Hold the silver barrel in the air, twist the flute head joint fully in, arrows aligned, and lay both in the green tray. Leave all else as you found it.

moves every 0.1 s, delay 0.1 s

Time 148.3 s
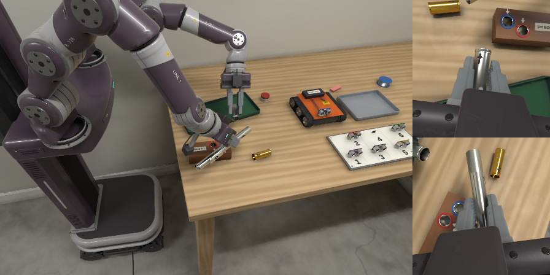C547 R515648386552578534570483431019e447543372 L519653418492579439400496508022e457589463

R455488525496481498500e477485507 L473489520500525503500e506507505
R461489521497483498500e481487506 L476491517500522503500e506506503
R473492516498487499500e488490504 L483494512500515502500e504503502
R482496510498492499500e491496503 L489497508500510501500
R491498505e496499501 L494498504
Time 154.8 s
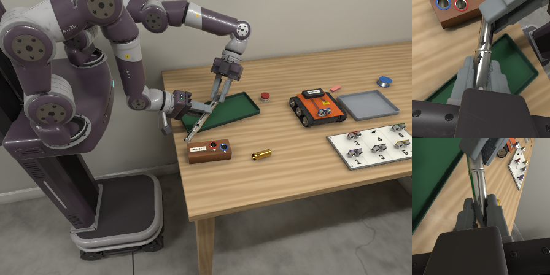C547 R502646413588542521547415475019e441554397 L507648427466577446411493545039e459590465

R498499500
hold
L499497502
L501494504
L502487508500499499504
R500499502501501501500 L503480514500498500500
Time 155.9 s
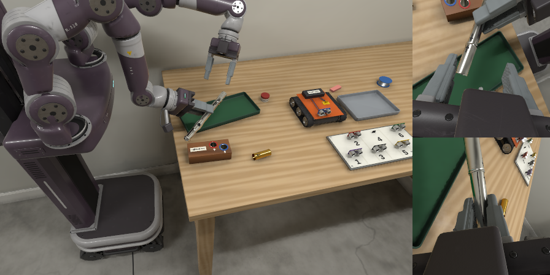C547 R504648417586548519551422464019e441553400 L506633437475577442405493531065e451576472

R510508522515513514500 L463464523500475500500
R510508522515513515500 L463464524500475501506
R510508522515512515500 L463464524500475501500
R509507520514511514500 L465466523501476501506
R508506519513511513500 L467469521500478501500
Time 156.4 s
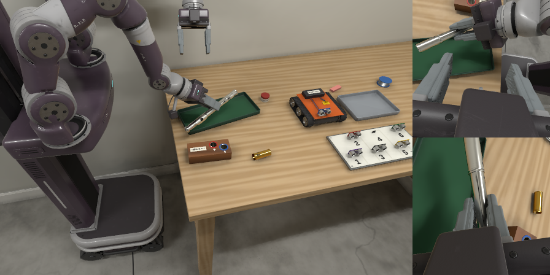C547 R510653428575565515556450434019e443553405 L487614450505577437401494485077e417554476

R508506518513511512500 L467470520500479501506
R509507520514512513500 L465467522500478501500
R509507520514512513500 L464466523501477501504
R508506520513511512500 L466468522501478501500
R507505517512509510500 L471474518500482501500
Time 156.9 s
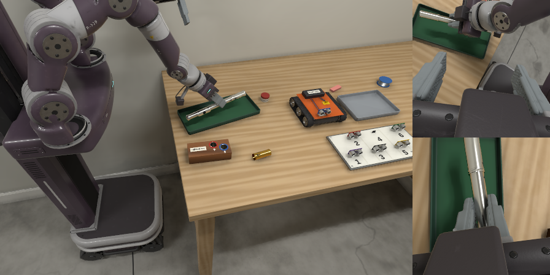C547 R516658440560578518546486412019e449557409 L469595463533577446419494441093e384529470

R505503511508506507500 L480482512500487501500
R503501506505504504500 L488489507500492501500
L494495503
R500499500501500501500
hold
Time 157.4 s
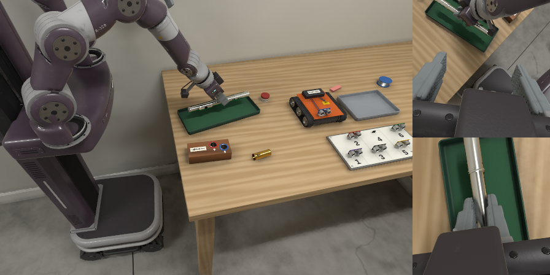C547 R518660445554581522539500408019e451558410 L461588468542577452431493428093e376528465

L499499499
hold
hold
L499499498
R500499498
L499499498
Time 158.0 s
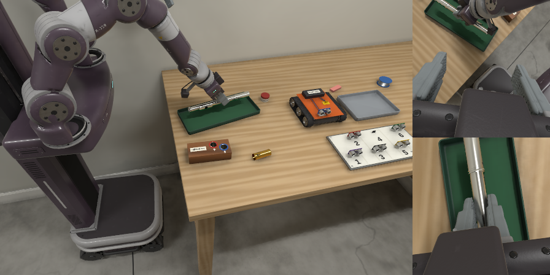C547 R518660445553582523539500408019e451558409 L461588468541577452430493429093e376528465

hold
R499498499
hold
R499502499
R499507499
R499514499
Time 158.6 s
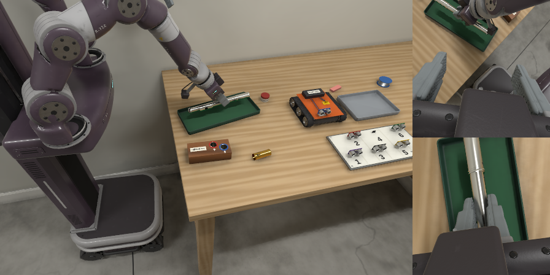C547 R518661444553582523539500408019e451559409 L461588468541577452430493429093e376528465

R499519500
R498520500
R498514499
R499509499
R499504499
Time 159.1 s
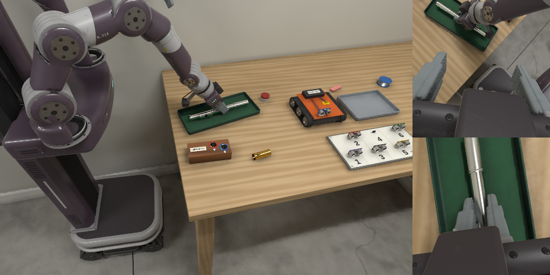C547 R518670444553582523539500408019e452567410 L461588468541577452430493429093e376528465

R499501499
hold
hold
R499499499500500500506
R499499499500500500524
hold
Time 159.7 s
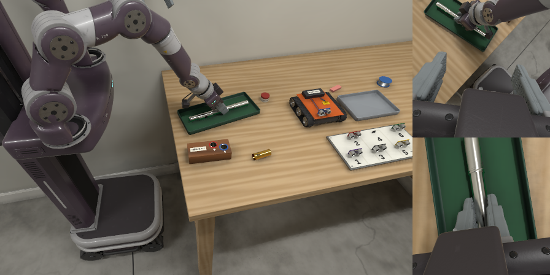C547 R518671444554581523539500408019e452568410 L461588468541577452430493429093e376528465

hold
hold
R499498500
R498496499
R497492498500500500503
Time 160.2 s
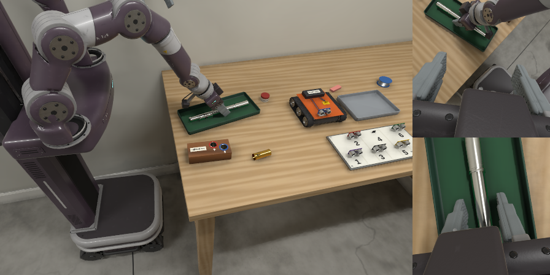C547 R518670444554581523539500408043e452567410 L461588468541577452430493429093e376528465

R495485497
R493478497500500500509
R490470496
R488464495500500500515
R485459493
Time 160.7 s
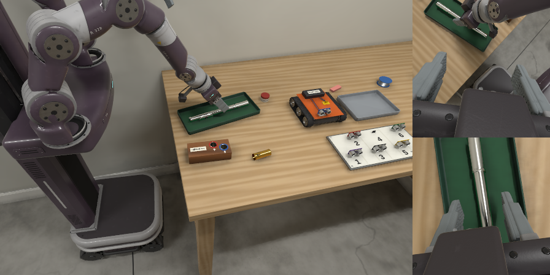C547 R515661443554581523539500408055e449559408 L461588468541577452430493429093e376528465

R483459493499500501511
R484461493
R487467494500500500504
R491477496
R494486497
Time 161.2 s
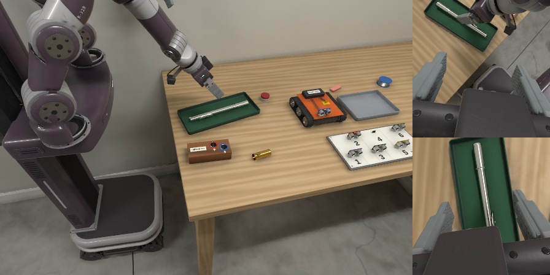C547 R507641440554581523539500408085e439541403 L461588468541577452430493429093e376528466

R497494498
R499498499
hold
hold
R499499500
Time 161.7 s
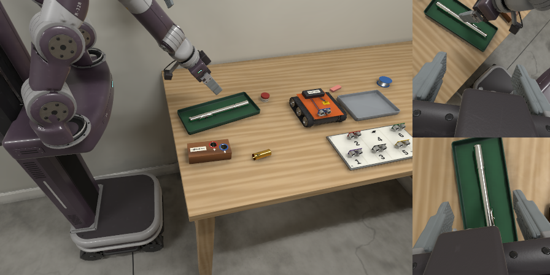C547 R506637439554581523539500408085e437538401 L461588468541577452430493429093e376528465

hold
hold
hold
hold
hold
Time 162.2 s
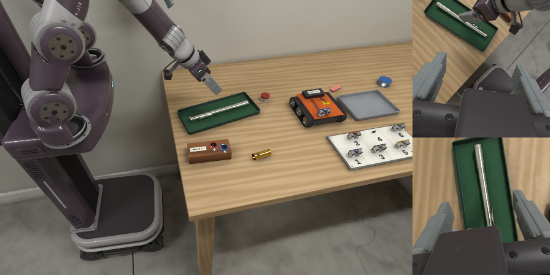C547 R506637439554581523539500408085e437538401 L461588468541577452430493429093e376528465

hold
hold
hold
hold
hold
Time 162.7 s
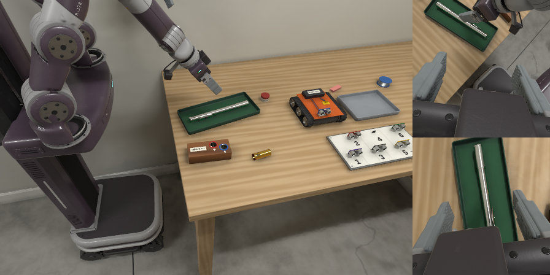C547 R506637439554581523539500408085e437538401 L461588468541577452430493429093e376528465

done
